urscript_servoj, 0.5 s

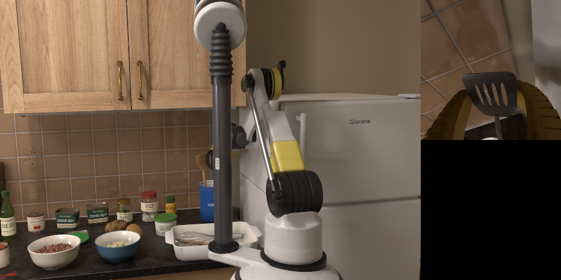R joints -46 41 126 0 28 -170, 626 609 274, 62 63 -47, 65 -75 -16, 67. Torso joints 230. Camera -989 -427 625, 82 55 -15, 56 -83 -2
servoj([-0.7961, 0.7113, 2.2062, 0.0054, 0.4873, -2.9666])
rq_move(101)
set_torso([0.230])

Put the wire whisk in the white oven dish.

servoj([-0.7959, 0.7133, 2.2084, 0.0060, 0.4875, -2.9670])
rq_move(71)
